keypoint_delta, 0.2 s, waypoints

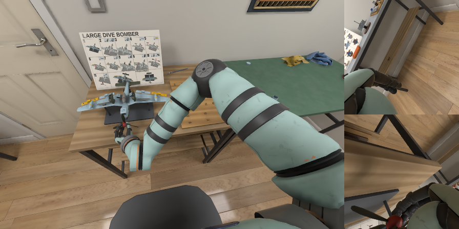R -187 435 268, -17 8 98, -85 50 -19, 12, tips 13 28 105, 20 54 105, 6 52 105. L -559 438 -102, 5 98 -21, 100 -5 3, 81, tips 13 10 103, 18 -89 104, 3 -90 105. Base. Camera 1341, 2 80 60, 100 -3 0

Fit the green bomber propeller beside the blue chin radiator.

R500499503489507498509495502t500509498i499494499m500497499 L500500500 B500500500
